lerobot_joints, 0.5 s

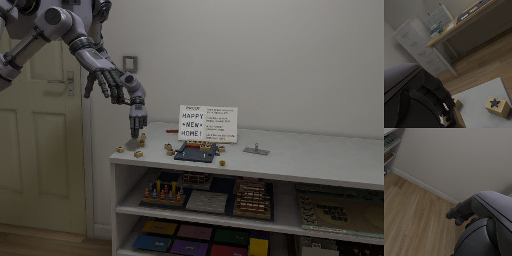R joints 12 36 131 -147 99 -157, 430 -247 345, 0 0 -100, 100 0 0, 96, tips 15 -12 123, 26 105 124, 5 106 125, -16 106 122, -40 102 103. L joints -45 34 121 72 -39 -66, 204 258 72, 12 -19 -97, -56 80 -22, 27, tips 15 -26 125, 22 -68 125, 5 -68 125, -12 -41 57, -27 -39 53. Torso joints 783. Base. Camera 1122 -1139 558, -40 88 -26, 90 42 4
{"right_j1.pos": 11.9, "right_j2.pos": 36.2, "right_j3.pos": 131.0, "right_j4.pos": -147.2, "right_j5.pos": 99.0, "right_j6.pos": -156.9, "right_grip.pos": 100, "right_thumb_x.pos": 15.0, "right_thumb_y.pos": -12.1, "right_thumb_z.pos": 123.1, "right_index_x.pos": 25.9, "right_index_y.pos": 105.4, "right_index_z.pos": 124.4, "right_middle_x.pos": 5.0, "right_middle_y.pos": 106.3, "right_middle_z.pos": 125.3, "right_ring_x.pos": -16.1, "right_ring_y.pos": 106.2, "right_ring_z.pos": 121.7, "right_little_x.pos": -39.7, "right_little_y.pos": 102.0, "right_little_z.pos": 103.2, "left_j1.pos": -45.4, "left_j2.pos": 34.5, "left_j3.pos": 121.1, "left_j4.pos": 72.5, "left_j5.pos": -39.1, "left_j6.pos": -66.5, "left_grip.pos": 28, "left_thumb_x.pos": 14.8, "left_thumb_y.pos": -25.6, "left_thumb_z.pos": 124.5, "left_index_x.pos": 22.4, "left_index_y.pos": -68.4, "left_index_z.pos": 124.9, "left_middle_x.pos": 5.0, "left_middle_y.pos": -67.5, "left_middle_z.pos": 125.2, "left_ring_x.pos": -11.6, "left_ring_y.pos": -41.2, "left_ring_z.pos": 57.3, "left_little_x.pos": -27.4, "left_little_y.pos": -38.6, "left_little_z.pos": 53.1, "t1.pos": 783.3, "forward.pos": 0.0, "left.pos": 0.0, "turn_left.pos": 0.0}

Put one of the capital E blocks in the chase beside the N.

{"right_j1.pos": 11.9, "right_j2.pos": 36.2, "right_j3.pos": 131.0, "right_j4.pos": -147.2, "right_j5.pos": 99.0, "right_j6.pos": -156.9, "right_grip.pos": 100, "right_thumb_x.pos": 15.0, "right_thumb_y.pos": -12.0, "right_thumb_z.pos": 123.1, "right_index_x.pos": 25.9, "right_index_y.pos": 105.4, "right_index_z.pos": 124.4, "right_middle_x.pos": 5.0, "right_middle_y.pos": 106.3, "right_middle_z.pos": 125.3, "right_ring_x.pos": -16.1, "right_ring_y.pos": 106.2, "right_ring_z.pos": 121.8, "right_little_x.pos": -39.7, "right_little_y.pos": 102.0, "right_little_z.pos": 103.2, "left_j1.pos": -45.4, "left_j2.pos": 34.5, "left_j3.pos": 121.2, "left_j4.pos": 72.6, "left_j5.pos": -39.1, "left_j6.pos": -66.6, "left_grip.pos": 13, "left_thumb_x.pos": 15.9, "left_thumb_y.pos": -34.2, "left_thumb_z.pos": 122.3, "left_index_x.pos": 22.4, "left_index_y.pos": -65.4, "left_index_z.pos": 124.3, "left_middle_x.pos": 5.0, "left_middle_y.pos": -63.1, "left_middle_z.pos": 123.8, "left_ring_x.pos": -11.6, "left_ring_y.pos": -42.2, "left_ring_z.pos": 56.3, "left_little_x.pos": -27.4, "left_little_y.pos": -39.5, "left_little_z.pos": 51.1, "t1.pos": 783.3, "forward.pos": 0.0, "left.pos": 0.0, "turn_left.pos": -1.8}
